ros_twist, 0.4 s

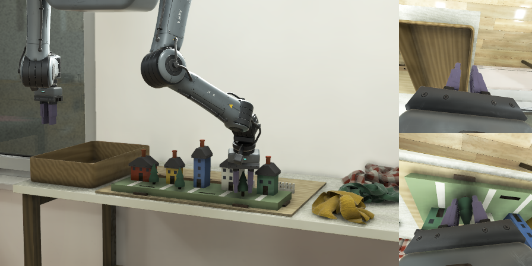R 214 -361 59, 20 7 -98, -33 94 0, 32. L 302 418 210, 0 0 -100, 12 99 0, 25. Base. Camera -1636 -990 517, 91 38 -15, 39 -92 1

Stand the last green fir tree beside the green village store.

right_twist: {linear: {x: 0.000, y: -0.001, z: -0.018}, angular: {x: 0.00, y: 0.00, z: 0.00}}
right_gripper: {position: 0.023}
left_twist: {linear: {x: 0.000, y: 0.000, z: 0.000}, angular: {x: 0.00, y: 0.00, z: 0.00}}
left_gripper: {position: 0.025}
cmd_vel: {linear: {x: 0.000, y: 0.000}, angular: {z: 0.000}}
